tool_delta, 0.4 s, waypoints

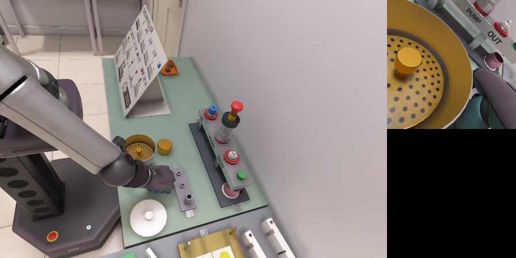R 10 656 306, 0 100 0, 89 0 45, 23, tips 15 27 124, 24 64 125, 6 66 125, -10 40 65, -22 39 58. Base. Camera 1476, 15 75 64, 98 -19 0

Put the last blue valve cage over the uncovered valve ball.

R498503486500500500484t501512497i499496499m500494498r500500496l501501496 B500500500
